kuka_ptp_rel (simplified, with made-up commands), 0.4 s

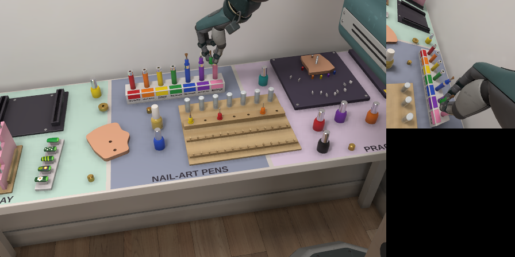R joints -42 55 117 -29 0, 421 340 135, 0 -1 -100, 74 67 0, 0, tips 15 37 124, 16 56 126, 6 45 63. Torso joints 825. Base. Camera -391 500 674, 72 -9 -68, -17 -98 -5

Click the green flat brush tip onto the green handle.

PTP_REL {A1 -2.16, A2 4.49, A3 -16.98, A4 12.38, A5 0.31}
GRIP(0.3)
